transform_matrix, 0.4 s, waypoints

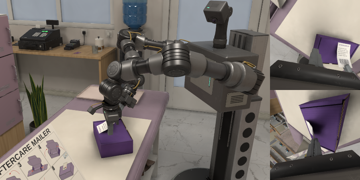R 575 -36 143, 61 33 -72, -77 0 -64, 0. L 637 124 148, 0 -14 -99, -2 -99 14, 0. Base. Camera 852 1138 736, -29 -89 -36, -95 30 1
right matrix: 0.210 -0.766 0.607 0.575 -0.944 0.004 0.331 -0.036 -0.255 -0.643 -0.722 0.143; gripper: 0.000
left matrix: 1.000 -0.018 0.001 0.637 -0.018 -0.990 -0.140 0.124 0.004 0.140 -0.990 0.148; gripper: 0.000
base: 0.000 0.000 0.000

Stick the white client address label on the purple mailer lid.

right matrix: 0.210 -0.766 0.607 0.560 -0.944 0.003 0.331 -0.036 -0.256 -0.642 -0.722 0.113
left matrix: 1.000 -0.009 -0.006 0.640 -0.010 -0.990 -0.142 0.066 -0.004 0.143 -0.990 0.138
base: 0.000 0.000 -0.001
